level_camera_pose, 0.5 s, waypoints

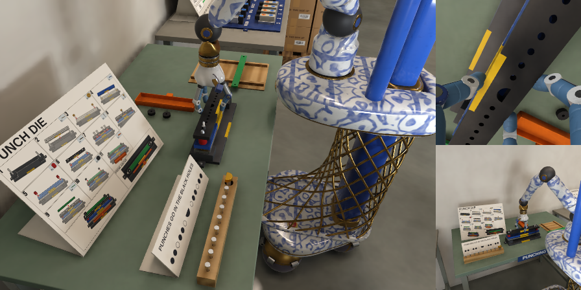R -24 609 879, 0 100 0, -98 0 20, 57, tips 0 -37 148, 30 21 147, -31 21 147. Base. Camera 1530, 0 66 75, 100 0 0
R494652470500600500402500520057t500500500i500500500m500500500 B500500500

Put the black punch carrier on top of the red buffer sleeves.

R494652470501600500402501521116t500466497i527514499m473514499
